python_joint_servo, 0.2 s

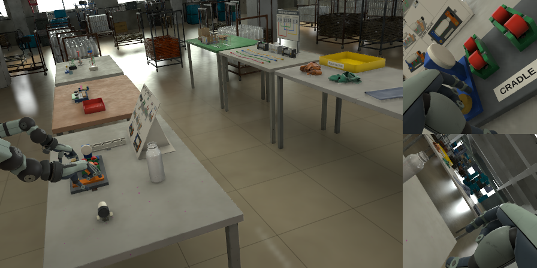R joints 159 24 14 134 6 35 -30, 516 -162 231, 47 5 -88, 85 27 46, 28, tips 12 11 104, 13 67 105, 6 36 62, -8 34 55. L joints 145 107 38 119 63 29 -68, 402 447 41, 1 0 -100, -97 -25 0, 43, tips 13 -1 104, 14 -77 105, 6 -36 62, -8 -34 55. Torso joints 667. Base. Camera 569 -1231 794, 27 88 -40, 94 -34 -10
right.servo_j([2.769, 0.425, 0.237, 2.332, 0.100, 0.607, -0.523])
right.gripper.move(0.028)
right.move_thumb(0.012, 0.011, 0.104)
right.move_index(0.013, 0.067, 0.105)
right.move_middle(0.006, 0.036, 0.062)
right.move_ring(-0.008, 0.034, 0.055)
left.servo_j([2.530, 1.863, 0.662, 2.078, 1.103, 0.510, -1.185])
left.gripper.move(0.043)
left.move_thumb(0.013, -0.001, 0.104)
left.move_index(0.014, -0.077, 0.105)
left.move_middle(0.006, -0.036, 0.062)
left.move_ring(-0.008, -0.034, 0.055)
torso.move(0.667)
base.move(0.000, 0.000, 0.000)

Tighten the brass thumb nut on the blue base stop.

right.servo_j([2.771, 0.426, 0.237, 2.334, 0.100, 0.607, -0.523])
right.move_thumb(0.012, 0.010, 0.105)
left.servo_j([2.532, 1.860, 0.672, 2.000, 1.076, 0.468, -1.259])
left.move_index(0.013, -0.078, 0.105)
